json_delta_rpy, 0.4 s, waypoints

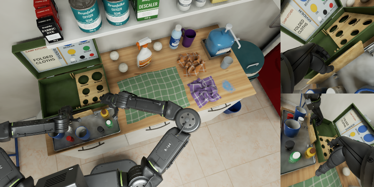R 459 -114 1088, 0 0 -100, 61 79 0, 81, tips 13 -10 103, 18 89 104, 3 90 105, -11 90 102, -24 88 86. L 476 116 998, 0 0 -100, -99 -15 0, 26, tips 13 -20 104, 18 -59 105, 3 -59 105, -10 -59 102, -23 -61 92. Base. Camera 117 -214 2077, 36 -7 -93, -17 -98 1

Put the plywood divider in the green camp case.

{"right": {"position": {"x": -0.2, "y": 0.0, "z": 0.1}}, "left": {"position": {"x": 0.6, "y": 0.5, "z": -29.8}, "rotation": {"roll": -0.4, "pitch": 0.3, "yaw": 0.5}, "thumb": {"thumb_x": 0.1, "thumb_y": 0.3, "thumb_z": 0.1}, "index": {"index_x": 0.0, "index_y": -0.2, "index_z": 0.0}, "middle": {"middle_x": 0.0, "middle_y": 0.1, "middle_z": 0.0}, "ring": {"ring_x": 0.0, "ring_y": 0.1, "ring_z": 0.0}, "little": {"little_x": 0.1, "little_y": 0.1, "little_z": 0.0}}, "base": {"forward": -0.1, "left": -0.1, "turn_left": 0.0}}
